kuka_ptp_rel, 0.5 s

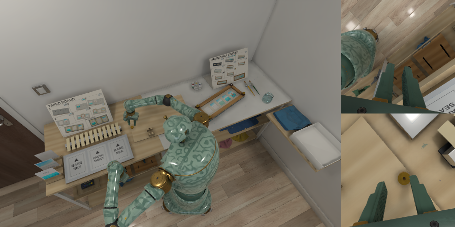R joints 95 16 -82 65 123 -104 145, 605 -61 75, -5 20 -98, 90 42 5, 36. L joints 81 82 -56 139 143 -127 13, 343 328 146, 0 1 -100, 100 2 0, 14. Torso joints 246. Base. Camera -119 450 1382, 32 -48 -82, -84 -54 -1

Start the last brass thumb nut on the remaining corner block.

R: PTP_REL {A1 2.08, A2 -7.81, A3 -4.63, A4 -6.90, A5 -1.52, A6 -4.21, A7 5.68}
L: PTP_REL {A1 0.03, A2 -0.08, A3 -0.02, A4 -0.02, A5 0.05, A6 -0.08, A7 0.11}
